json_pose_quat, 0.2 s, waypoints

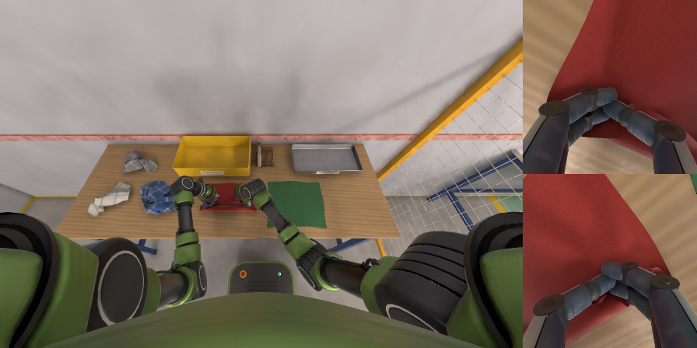R 458 82 25, -1 -2 -100, -56 -83 2, 0, tips 0 -3 141, 12 1 143, -12 5 144. L 458 261 25, -1 1 -100, 41 -91 -2, 0, tips 0 2 140, 12 -1 143, -12 -5 144. Base. Head 0 58. Camera 102 1 882, 53 0 -85, 0 -100 0
{"right": {"position": [0.458, 0.082, 0.025], "rotation": [0.011, 0.957, -0.291, -0.001], "gripper": 0.000, "thumb": [0.000, -0.003, 0.141], "index": [0.012, 0.001, 0.143], "middle": [-0.012, 0.005, 0.144]}, "left": {"position": [0.458, 0.261, 0.025], "rotation": [0.007, -0.978, -0.207, 0.004], "gripper": 0.000, "thumb": [0.000, 0.002, 0.140], "index": [0.012, -0.001, 0.143], "middle": [-0.012, -0.005, 0.144]}, "base": [0.000, 0.000, 0.000], "head": [-0.001, 1.014]}

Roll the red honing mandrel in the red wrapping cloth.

{"right": {"position": [0.459, 0.082, 0.022], "rotation": [0.010, 0.957, -0.291, 0.000], "thumb": [0.000, 0.016, 0.129], "index": [0.012, -0.013, 0.135], "middle": [-0.012, -0.012, 0.135]}, "left": {"position": [0.459, 0.261, 0.023], "rotation": [0.007, -0.978, -0.207, 0.003], "thumb": [0.000, -0.016, 0.129], "index": [0.012, 0.012, 0.135], "middle": [-0.012, 0.012, 0.136]}}
